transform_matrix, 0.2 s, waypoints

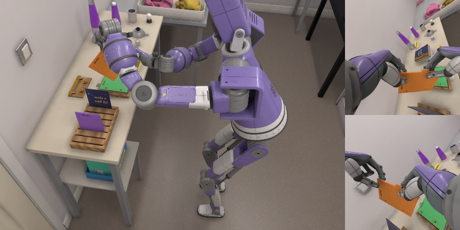R 560 -93 1097, 87 45 -19, 48 -87 14, 0, tips 16 39 123, 20 54 126, 3 51 124, -13 47 122. L 609 -65 1163, 19 1 -98, -51 85 -9, 14, tips 15 -33 124, 24 -62 125, 6 -62 125, -10 -41 61. Base. Camera 162 955 2012, 9 -64 -77, -99 -15 2
right matrix: 0.106 0.475 0.873 0.560 0.216 -0.868 0.446 -0.093 0.971 0.141 -0.195 1.097; gripper: 0.000; thumb: 0.016 0.039 0.123; index: 0.020 0.054 0.126; middle: 0.003 0.051 0.124; ring: -0.013 0.047 0.122
left matrix: -0.837 -0.512 0.193 0.609 -0.520 0.854 0.011 -0.065 -0.170 -0.091 -0.981 1.163; gripper: 0.014; thumb: 0.015 -0.033 0.124; index: 0.024 -0.062 0.125; middle: 0.006 -0.062 0.125; ring: -0.010 -0.041 0.061
base: 0.000 0.000 0.000

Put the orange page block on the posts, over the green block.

right matrix: 0.106 0.475 0.874 0.559 0.215 -0.869 0.446 -0.093 0.971 0.140 -0.194 1.097; gripper: 0.001; thumb: 0.019 0.069 0.108; index: 0.020 0.034 0.116; middle: 0.004 0.043 0.120; ring: -0.011 0.043 0.120
left matrix: -0.837 -0.512 0.193 0.608 -0.520 0.854 0.011 -0.065 -0.170 -0.091 -0.981 1.166; gripper: 0.013; middle: 0.005 -0.062 0.125; ring: -0.010 -0.041 0.064
